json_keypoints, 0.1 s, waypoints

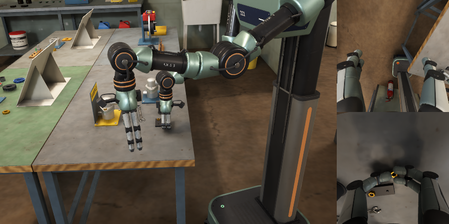R 423 -180 2, 0 0 -100, 39 92 0, 2, tips 0 -11 129, 12 8 131, -12 8 131. L 657 238 258, 0 0 -100, 0 -100 0, 126, tips 0 75 145, 12 -74 147, -12 -74 147. Base. Camera 769 1051 745, -25 -85 -46, -95 30 -4
{"right": {"points": [423.0, -180.8, 122.3, 418.4, -190.6, 2.3, 426.9, -170.2, 2.3], "thumb": [0.0, -10.8, 128.6], "index": [11.5, 8.4, 130.8], "middle": [-11.5, 8.3, 130.6]}, "left": {"points": [656.9, 238.3, 377.8, 656.6, 165.3, 257.7, 656.6, 311.4, 257.9], "thumb": [0.0, 75.1, 145.4], "index": [11.5, -74.1, 146.5], "middle": [-11.5, -74.1, 146.5]}, "base": [0.0, 0.0, 0.000]}

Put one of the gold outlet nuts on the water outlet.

{"right": {"points": [423.1, -181.0, 134.7, 418.9, -189.9, 14.7, 426.6, -171.5, 14.8], "thumb": [0.0, -6.5, 126.6], "index": [11.5, 4.7, 128.7], "middle": [-11.5, 5.2, 128.5]}, "left": {"points": [656.8, 238.4, 377.7, 656.6, 165.5, 257.6, 656.6, 311.6, 257.8]}, "base": [-0.1, 0.2, 0.000]}
